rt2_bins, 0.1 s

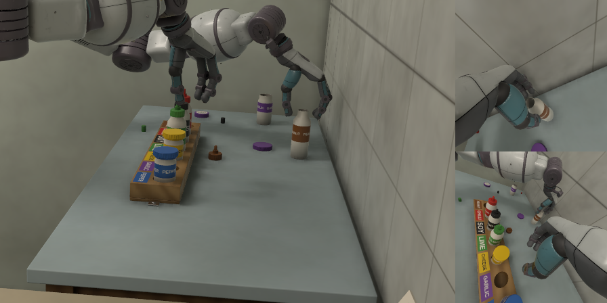R 678 70 216, 0 0 -100, 56 83 0, 46, tips 21 25 153, 34 91 154, 9 91 155. L 913 388 133, -1 0 -100, -96 -28 1, 57, tips 21 -20 153, 34 -97 154, 9 -97 154. Base. Camera 1040 -1432 554, -17 94 -29, 98 20 7

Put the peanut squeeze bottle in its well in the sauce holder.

0 128 128 128 128 128 128 157 128 128 128 128 128 128 128 128 128 129 128 122 128 128 128 133 128 128 128 128 128 128 128 128 128 128 128 128
